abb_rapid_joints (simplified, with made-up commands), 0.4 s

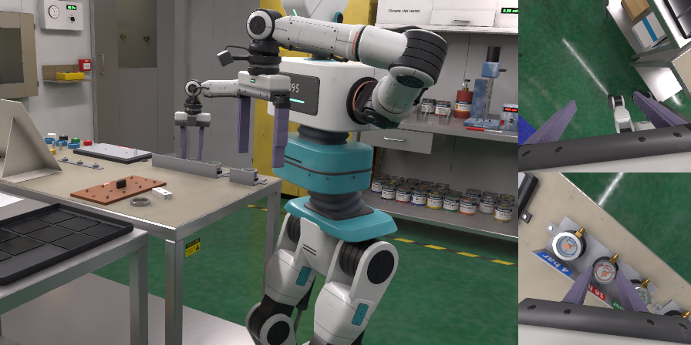R joints 101 128 -103 96 -95 86 90, 130 -663 52, 3 2 -100, -86 51 -1, 53. L joints 125 51 -101 113 -64 97 -119, 382 219 271, 0 0 -100, 0 -100 0, 128. Torso joints 364. Base. Camera 952 1119 512, -52 -82 -25, -85 52 5
T_ROB_R: MoveAbsJ [101.0,128.3,-102.8,96.2,-95.5,86.0,89.6], v10, fine, tool0;
T_ROB_R: g_MoveTo 52.5;
T_ROB_L: MoveAbsJ [124.7,51.2,-100.6,113.0,-63.7,97.0,-118.6], v10, fine, tool0;
T_ROB_L: g_MoveTo 128.0;
Set_torso [363.6];
Set_base [0.0,0.0,0.0];

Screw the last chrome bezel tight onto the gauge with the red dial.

T_ROB_R: MoveAbsJ [99.5,128.1,-98.9,97.9,-94.2,88.7,88.1], v40, fine, tool0;
T_ROB_R: g_MoveTo 71.5;
